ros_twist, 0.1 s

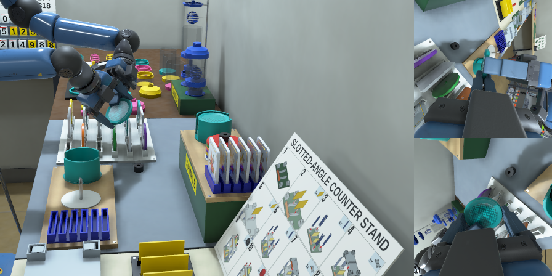R 506 -136 155, 56 44 -70, -55 -44 -71, 84. L 503 -102 164, -18 -77 -61, -56 -43 71, 8. Base. Camera 463 -1539 630, 19 91 -37, 98 -19 5

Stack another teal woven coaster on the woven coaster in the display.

right_twist: {linear: {x: 0.000, y: 0.000, z: 0.000}, angular: {x: 0.00, y: 0.00, z: 0.00}}
right_gripper: {position: 0.074}
left_twist: {linear: {x: 0.000, y: 0.000, z: 0.000}, angular: {x: 0.00, y: 0.00, z: 0.00}}
left_gripper: {position: 0.022}
cmd_vel: {linear: {x: 0.000, y: 0.000}, angular: {z: 0.00}}
